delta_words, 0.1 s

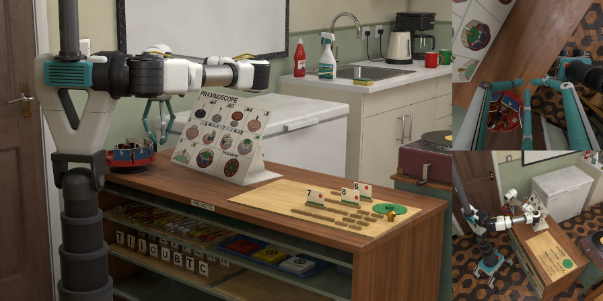R -229 580 2414, -1 100 1, -69 0 -73, 18, tips 0 -15 199, 13 7 199, -13 7 199. Base. Camera 1543, 0 25 97, 100 0 0

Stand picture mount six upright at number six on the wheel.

R right 79 down 2 near 31 tipnear 1 cw 21 open 1t500499500i500500500m500500500 B500500500
